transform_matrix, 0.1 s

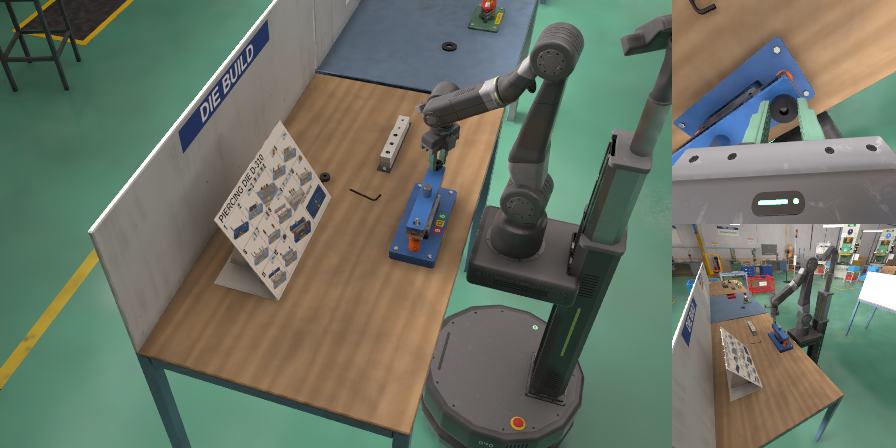R 323 -100 153, 0 0 -100, -51 -86 0, 31. Base. Camera 82 1444 1493, 24 -65 -72, -95 -32 -2
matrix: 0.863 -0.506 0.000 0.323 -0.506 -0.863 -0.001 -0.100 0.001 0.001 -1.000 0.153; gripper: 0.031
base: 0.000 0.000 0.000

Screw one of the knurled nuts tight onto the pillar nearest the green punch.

matrix: 0.863 -0.506 0.000 0.322 -0.506 -0.863 -0.001 -0.099 0.001 0.001 -1.000 0.149; gripper: 0.021
